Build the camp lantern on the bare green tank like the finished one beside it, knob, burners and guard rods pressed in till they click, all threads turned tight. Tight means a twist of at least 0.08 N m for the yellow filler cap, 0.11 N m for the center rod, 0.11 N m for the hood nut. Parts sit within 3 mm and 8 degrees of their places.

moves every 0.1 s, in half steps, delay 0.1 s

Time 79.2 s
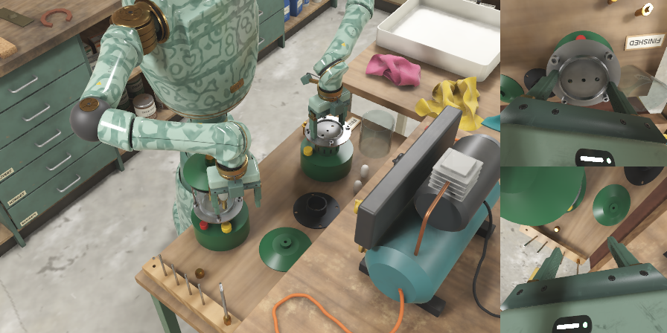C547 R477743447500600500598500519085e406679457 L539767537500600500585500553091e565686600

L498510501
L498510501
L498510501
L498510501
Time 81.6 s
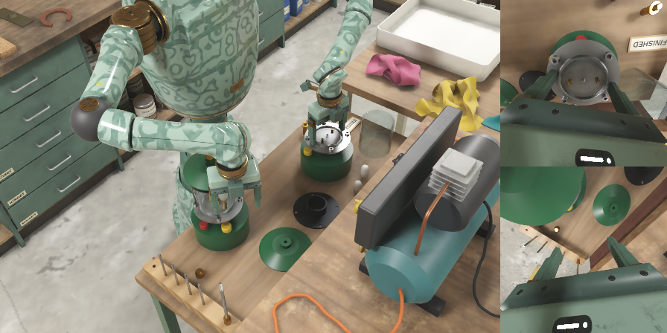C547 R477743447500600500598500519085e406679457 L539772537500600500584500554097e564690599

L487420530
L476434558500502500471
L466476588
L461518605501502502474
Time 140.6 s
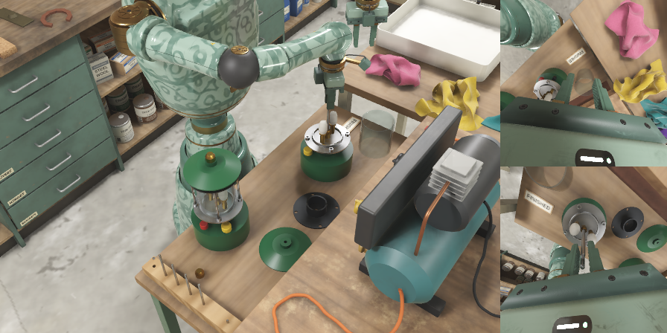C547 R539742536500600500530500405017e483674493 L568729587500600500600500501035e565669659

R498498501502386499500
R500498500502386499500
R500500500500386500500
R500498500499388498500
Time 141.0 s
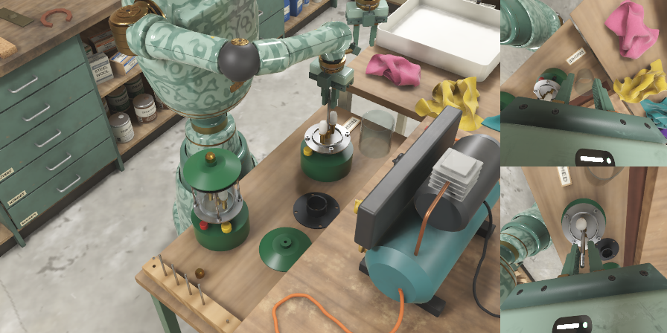C547 R539742536500600500586500449017e483671494 L568728587500600500600500501035e565669659

R498500501502388499500
R498498501502386499500
R499498498502386499500e500494500
R500500500500386500500
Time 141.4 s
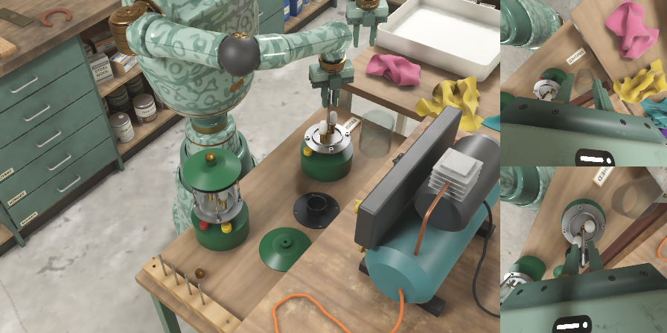C547 R539742536500600500596500528017e483668495 L568728587500600500600500501035e565669659

R498500501499386498500
R498498501500394497500
R498498501502414499500
R500500500500440500500
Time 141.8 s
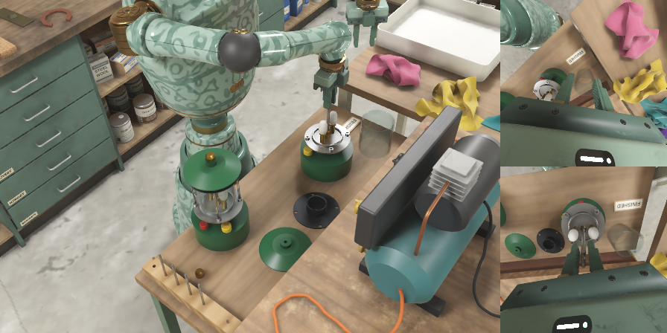C547 R539742536500600500546500589017e483666495 L568728587500600500600500501035e565669659

R500500500500470500500
R500500500500490500483
hold
R497498500
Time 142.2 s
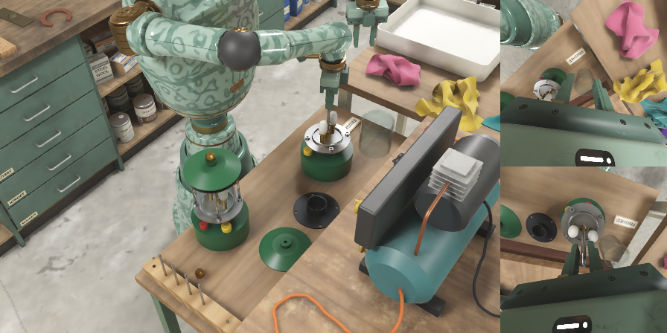C547 R540742536500600501519499598007e483666495 L568729587500600500600500501035e565669659

hold
R497498500500508500500
R497500500500528500500
R497500500500554500500
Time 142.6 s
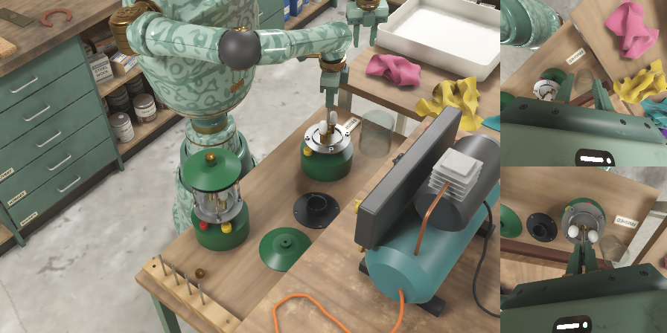C547 R539742536500600500521500598007e484665496 L568729587500600500600500501035e565669659

R497500500501584502500
R498500501501604502500
R498500501501610502500e498516494
R498500501501612502500
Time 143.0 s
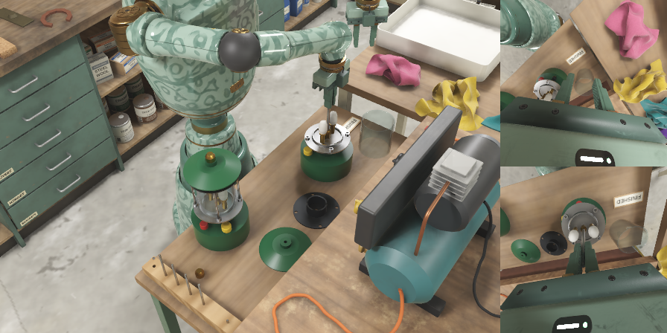C547 R539742536500600500569500572007e483667495 L568728587500600500600500501035e565669659

R498500501501612502500
R498500501501612502500
R500500503501612502500
R501500502501612502500
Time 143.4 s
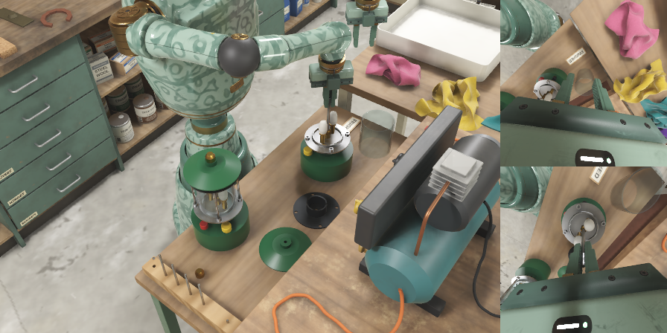C547 R539743536500600500600500500007e483669494 L568728587500600500600500501035e565669659

R501502502501614502500e500524497
R501502502501614502500
R501502502501612502500
R501502502501612502500
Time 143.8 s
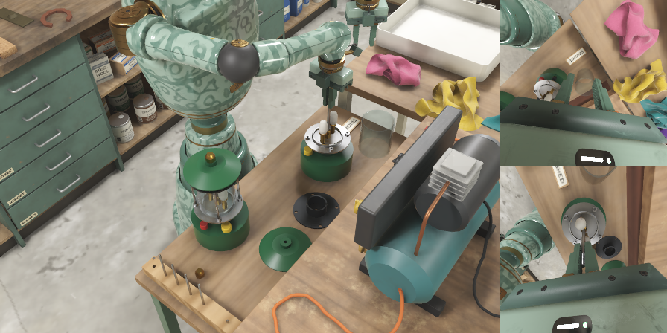C547 R539742536500600500560500420007e483674493 L568728587500600500600500501035e565669659

R503502500501612502500
R502502499501612502500
R502502499501612502500
R502502499501614502500e499530498
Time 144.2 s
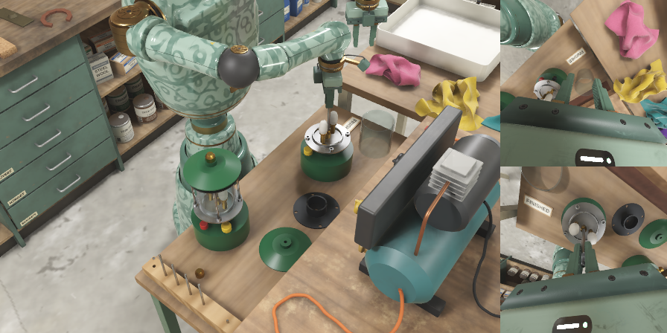C547 R539742536500600500493500400007e482676493 L568728587500600500600500501035e565669659

R502502499501614502500
R502502499501612502500
R500502497501612502500
R500502497501612502500
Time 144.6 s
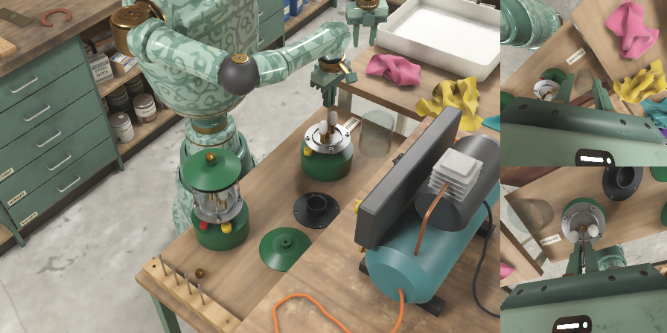C547 R539743536500600499417500445007e482682493 L568728587500600500600500501035e565669659

R500502497501614502500
R502502496501614502500
R499502496501612502500
R499502496501606502500e495532504
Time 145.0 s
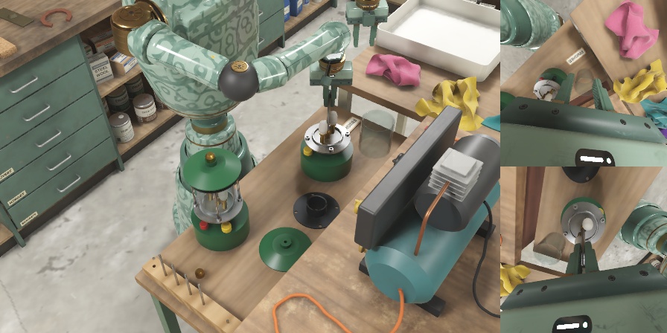C547 R539743537500600500401500514007e482686493 L568728587500600500600500501035e565669659

R499502496501586502500
R498502497501562502500
R498502497501532502500
hold
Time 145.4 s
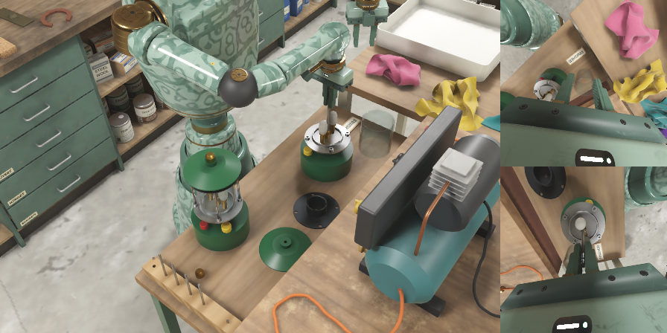C547 R539743536501600500428501569007e481691493 L568728587500600500600500501035e565669659

hold
R499500498500500500500
hold
hold
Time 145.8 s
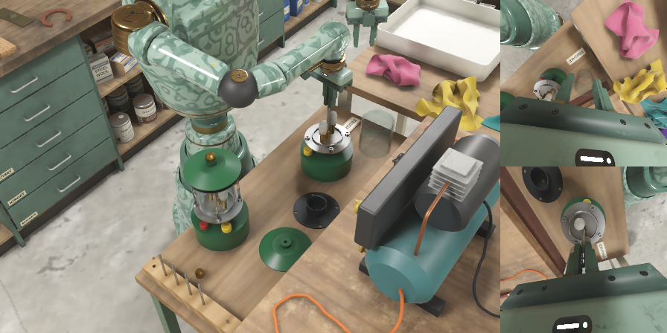C547 R540743537501600500432501573007e481691494 L568729587500600500600500501035e565669659

hold
R499500498500500500500
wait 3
R499500498500500500510
hold
R498498501500498500500
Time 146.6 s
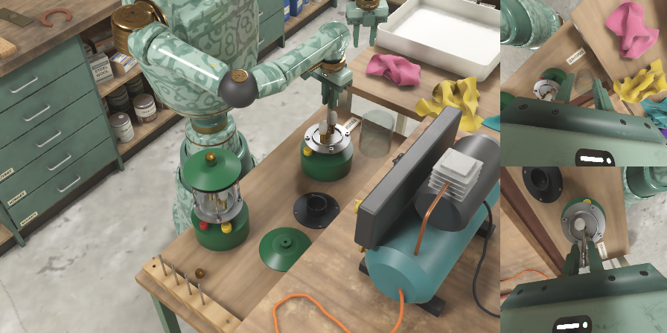C547 R540743536501600499432501573017e481691494 L568729587500600500600500501035e565669659

R498498501501478502500
R499498498501456502500
R498500497502428499500
R499500498502404499500
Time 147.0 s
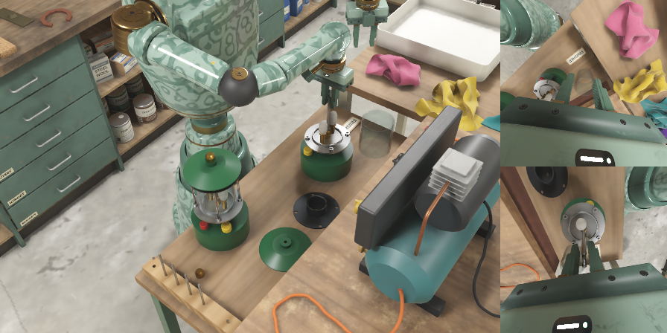C547 R539743536500600500418500557017e481690494 L568728587500600500600500501035e565669659

R500498500502390499500
R500498500502386499500
R500498500500386497500
R500498500500388497500
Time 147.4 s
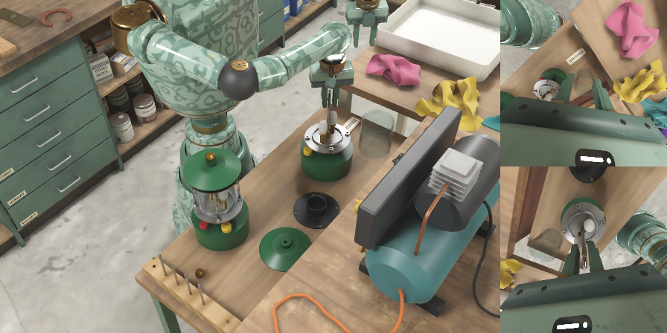C547 R539743536500600501404500471017e482683492 L568729587500600500600500501035e565669659

R498500501499388498500
R498500501499388498500
R498498501502388499500
R498498501502388499500
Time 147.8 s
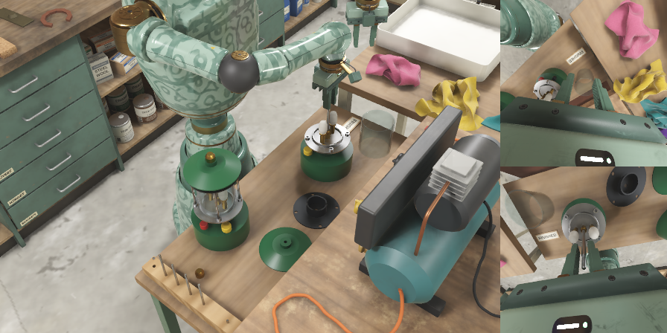C547 R539743536500600500447500415017e482679493 L568729587500600500600500501035e565669659

R500498500502386499500e501486502
R500500500502386499500
R500500500499388498500
R500498500500388497500
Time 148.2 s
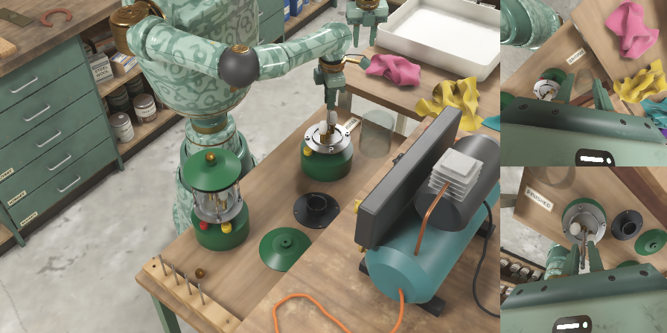C547 R539743536500600500526500403017e483675493 L568728587500600500600500501035e565669659

R498498501502388499500
R498498501500388500500
R498500501499386498500
R500498500502386499500
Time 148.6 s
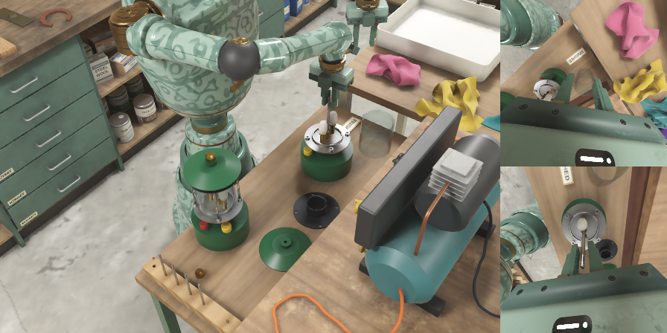C547 R539743536500600500588500453017e483671494 L568729587500600500600500501035e565669659

R499500498502388499500
R500498500502388499500
R498498501499386498500
R498498501499386498500
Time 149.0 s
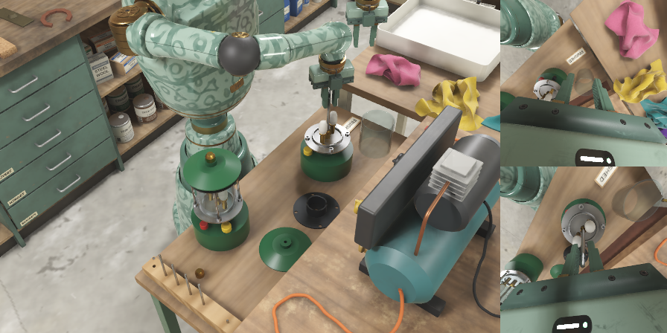C547 R539743536500600500595500533017e483668495 L568728587500600500600500501035e565669659

R498500501500388500500
R500500500502390499500
R500500500502406499500
R499498498500428500500
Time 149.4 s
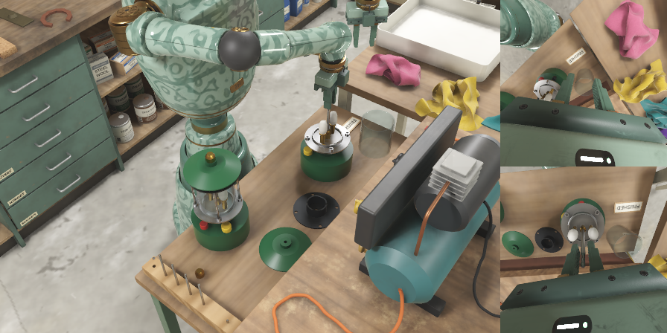C547 R539743536500600500542499591017e484666496 L568729587500600500600500501035e565669659

R498498501500458500500
R498498501500482500483
hold
hold
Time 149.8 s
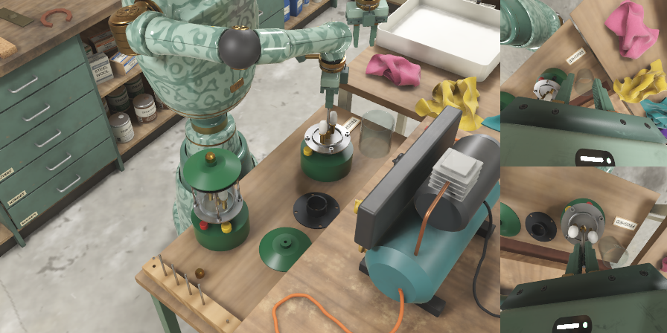C547 R539743536500600500517500599007e484665496 L568729587500600500600500501035e565669659

hold
R500500500500502500500
R500500500500520500500e500512497
R500502500502544499500
R500502500502576499500
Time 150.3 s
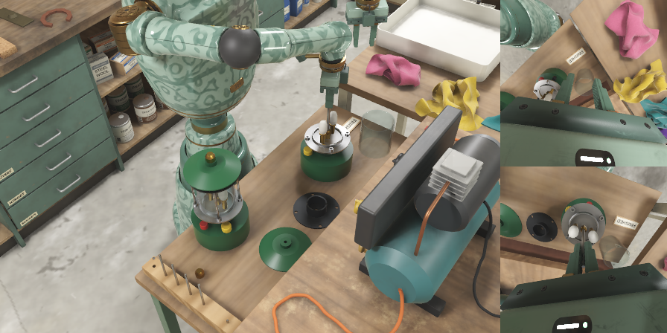C547 R539743536500600499522501598007e484665496 L568728587500600500600500501035e565669659

R500504500500600500500
R500504500501614502500
R500504500501620502500
R500504500501620502500
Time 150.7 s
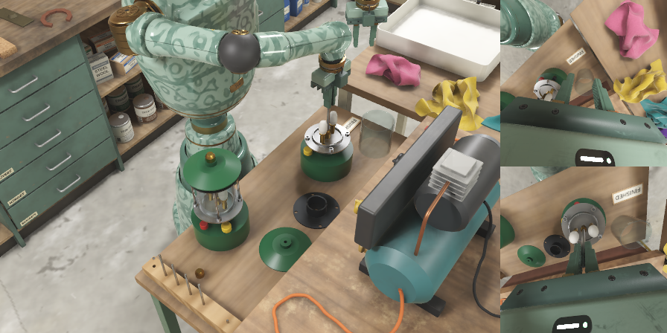C547 R539743536500600500584500555007e483668495 L568728587500600500600500501035e565669659

R500504500500620500500
R500504500500620500500
R501504502501620502500
R501504502501620502500e499524496
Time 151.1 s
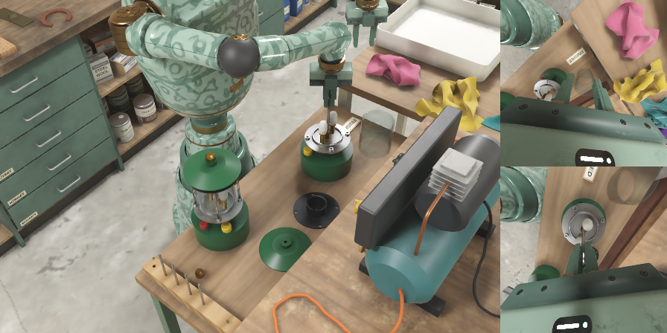C547 R539743536500600500598500482007e483670494 L568728587500600500600500501035e565669659

R501504502500620503500
R500504500500620503500
R500504500501620502500
R500504500501620502500
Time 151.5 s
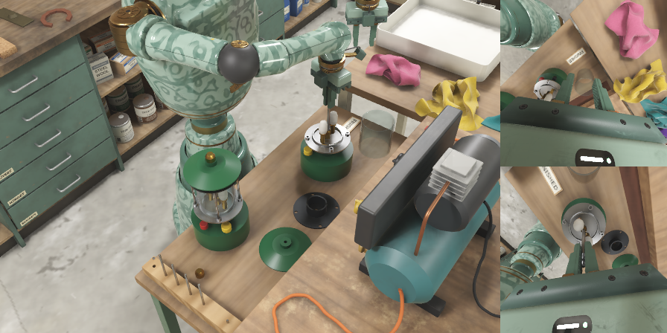C547 R539743536500600500550500414007e483673493 L568728587500600500600500501035e565669659

R502504499501620502500
R502504499501620502500e499530498
R502504499501620502500
R502504499501622502500
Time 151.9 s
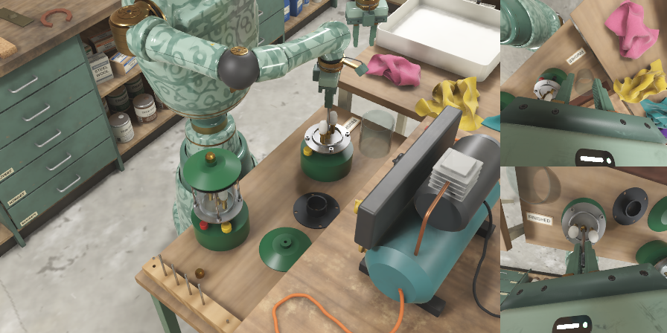C547 R539743536500600499467499406007e482677493 L568728587500600500600500501035e565669659

R502504499501622502500
R502504499501620502500
R502504496501620502500
R500504497501620502500
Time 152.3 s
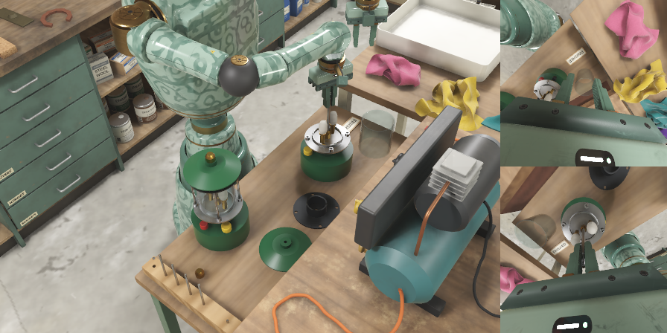C547 R539743536500600500407500464007e482682493 L568728587500600500600500501035e565669659

R500504497498620501500e495534504
R500504497500600503500
R500504500500576503500
R500504500500544503500
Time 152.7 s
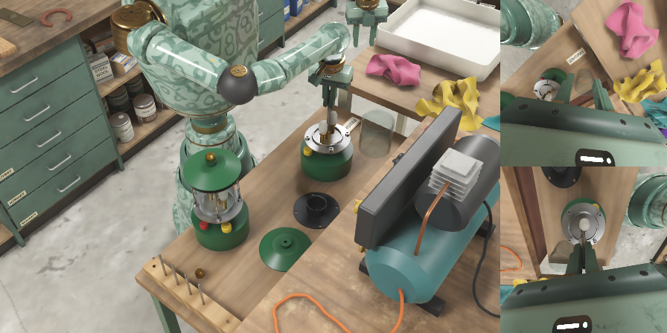C547 R539743536501600501413500548007e481689493 L568728587500600500600500501035e565669659

R500504500500518503500
hold
hold
R502504499501518502500
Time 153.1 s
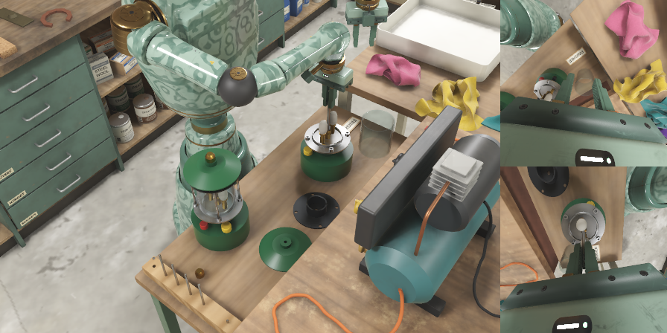C547 R539743536500600500420500560007e481689493 L568728587500600500600500501035e565669659

R502504499501536502500
R502504499501546502500
R500504500500546503500
R500504500500546503500
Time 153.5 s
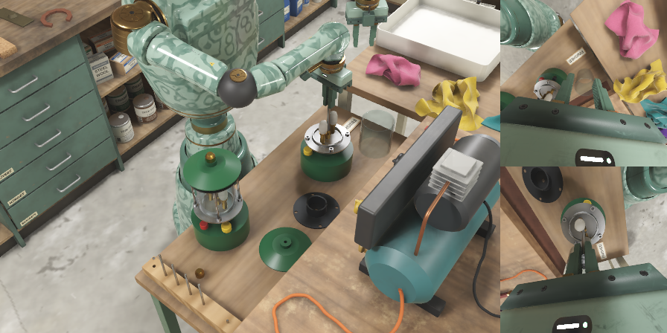C547 R539743536501600500434500575007e481691493 L568728587500600500600500501035e565669659

R502500499500494500500
hold
hold
hold
